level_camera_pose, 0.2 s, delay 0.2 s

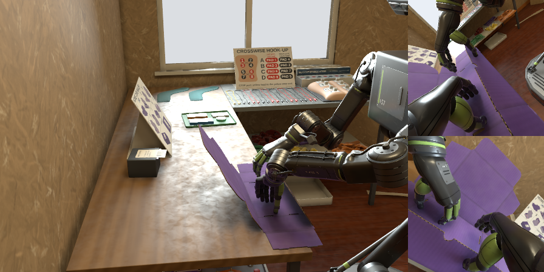R 223 626 1259, -13 99 0, -99 -12 -9, 76, tips 15 0 124, 21 91 125, 4 91 125, -13 91 121, -28 92 108. L 212 670 1128, -1 100 0, 9 0 -100, 52, tips 15 -13 124, 20 -80 125, 4 -81 125, -12 -81 122, -27 -83 109. Base. Camera 1447, -1 36 93, 100 2 0
R556656565487599500401488491076t500500500i500500500m500500500r500500500l500500500 L553667532499600500509500400052t500500500i500500500m500500500r500500500l500500500 B500500500

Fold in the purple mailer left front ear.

R558656565487599500401487491092t502492500i500513499m500516500r500515500l500511495 L553671532499600500509500400053t498498500i501495501m500501500
